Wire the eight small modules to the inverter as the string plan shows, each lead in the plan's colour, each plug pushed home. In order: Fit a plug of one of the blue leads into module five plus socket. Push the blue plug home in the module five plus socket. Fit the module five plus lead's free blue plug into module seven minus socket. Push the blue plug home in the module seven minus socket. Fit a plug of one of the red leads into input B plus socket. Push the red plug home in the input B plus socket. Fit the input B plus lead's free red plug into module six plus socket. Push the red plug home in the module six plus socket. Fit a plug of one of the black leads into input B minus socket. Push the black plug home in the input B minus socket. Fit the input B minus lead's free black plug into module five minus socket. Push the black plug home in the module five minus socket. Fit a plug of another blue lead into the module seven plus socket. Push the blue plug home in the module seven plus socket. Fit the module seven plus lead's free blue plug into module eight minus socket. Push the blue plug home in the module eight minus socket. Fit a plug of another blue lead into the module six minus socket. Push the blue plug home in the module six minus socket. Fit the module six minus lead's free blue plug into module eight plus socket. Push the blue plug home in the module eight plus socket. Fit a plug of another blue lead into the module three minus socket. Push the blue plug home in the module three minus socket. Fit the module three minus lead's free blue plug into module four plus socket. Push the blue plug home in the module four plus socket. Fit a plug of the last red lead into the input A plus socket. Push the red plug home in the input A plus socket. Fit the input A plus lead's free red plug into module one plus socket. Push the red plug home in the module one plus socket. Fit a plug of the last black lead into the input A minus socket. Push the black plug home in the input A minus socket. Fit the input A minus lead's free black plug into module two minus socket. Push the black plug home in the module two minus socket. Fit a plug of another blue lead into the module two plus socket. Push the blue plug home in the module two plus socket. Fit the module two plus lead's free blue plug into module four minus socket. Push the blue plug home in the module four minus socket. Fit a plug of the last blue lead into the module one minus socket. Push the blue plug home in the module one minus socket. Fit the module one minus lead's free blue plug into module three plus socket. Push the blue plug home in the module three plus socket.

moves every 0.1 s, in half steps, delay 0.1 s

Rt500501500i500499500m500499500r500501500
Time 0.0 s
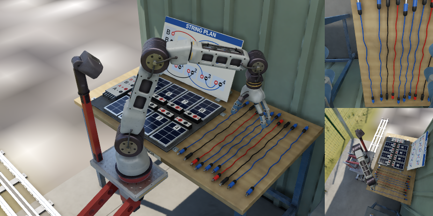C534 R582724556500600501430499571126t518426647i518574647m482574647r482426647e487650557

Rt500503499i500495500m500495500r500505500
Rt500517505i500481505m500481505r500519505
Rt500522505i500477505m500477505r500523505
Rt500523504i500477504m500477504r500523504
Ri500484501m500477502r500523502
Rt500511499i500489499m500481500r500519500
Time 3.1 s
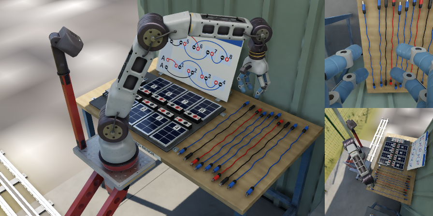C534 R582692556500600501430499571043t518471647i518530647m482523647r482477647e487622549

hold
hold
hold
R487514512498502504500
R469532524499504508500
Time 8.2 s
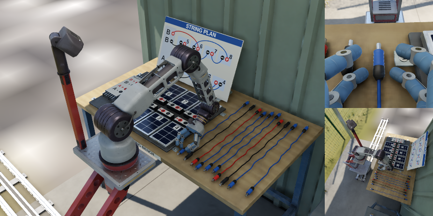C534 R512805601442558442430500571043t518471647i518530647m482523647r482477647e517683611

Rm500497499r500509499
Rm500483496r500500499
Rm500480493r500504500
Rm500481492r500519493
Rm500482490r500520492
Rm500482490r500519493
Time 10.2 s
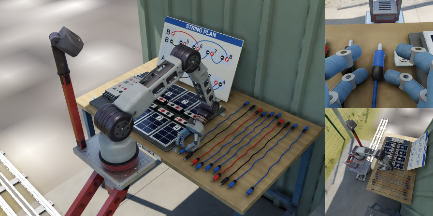C534 R512805601442558442430500571043t518471647i518530647m482516640r482474647e517683611

Rm500503504r500505500
Rm500499504r500505500
Rm500499503
hold
Rr500501500
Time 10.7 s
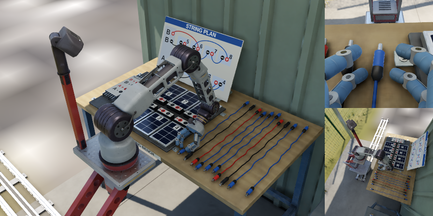C534 R512805601442558442430500571043t518471647i518530647m482523646r482476647e517683611

hold
hold
Rm500487499r500513499
Rm500480493r500520493
Rm500480493r500520493
Rm500481491r500519491
Rm500481491r500519491
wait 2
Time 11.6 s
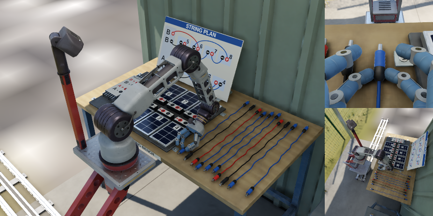C534 R512805601442558442430500571043t518471647i518530647m482514645r482486645e517683611

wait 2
R500474500
R501444498
R500410496501504498500
R496390494500508496500
R495376491501510492500
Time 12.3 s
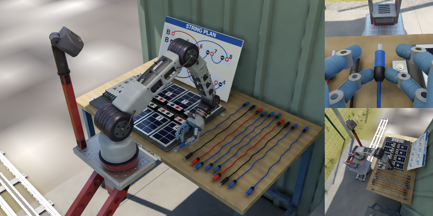C534 R512792601442558444431501572043t518471647i518530647m482514645r482486645e515674608

R493372491502510490500
R493370491503510488500
R491370494505510489500
R491370494506510485500
R489370495509510484500
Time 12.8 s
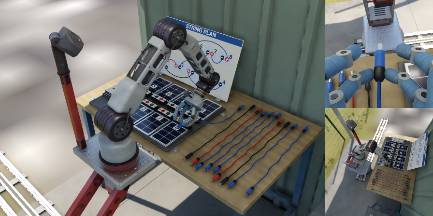C534 R510759599443566451438505578043t518471647i518530647m482514645r482486645e501646595

R488370497511510483500
R488372497512508481500
R486372498513508479500
R483374500515508478500
R484384502515506478500
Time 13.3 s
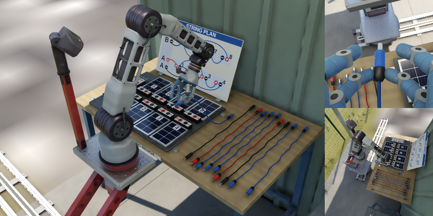C534 R507726599453580463445506584043t518471647i518530647m482514645r482486645e478623576

R482396501515504480500
R484418502513502484500
R483434500509502489500
R484448502508502490500
R484452502508500490500
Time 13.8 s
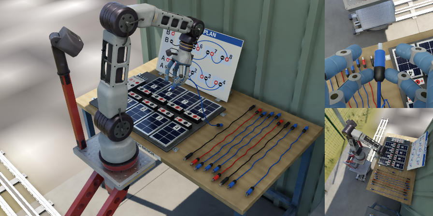C534 R503703600465590474449505586043t518471647i518530647m482514645r482486645e457614560

R482454501507500492500
R482454501507500492500
R478454500507500492500
R478454500508498490500
R477456499507498492500
